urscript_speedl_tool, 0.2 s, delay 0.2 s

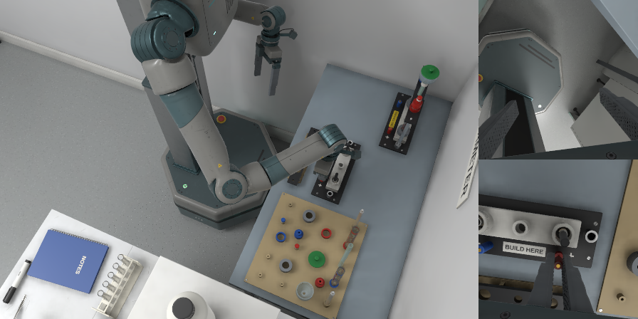R 200 1496 679, 0 100 0, -41 0 -91, 12. L 6 1472 1060, -13 92 -36, 38 -29 -88, 128. Base. Camera 2309, -5 89 45, 100 6 0

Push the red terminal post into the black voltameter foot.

speedl(in_tool([0.000, -0.001, 0.050, 0.00, 0.00, 0.00]), a=5) # right
rq_move(254) # right
speedl(in_tool([0.000, 0.000, 0.000, 0.00, 0.00, 0.00]), a=5) # left
rq_move(0) # left
set_base([0.000, 0.000, 0.00])
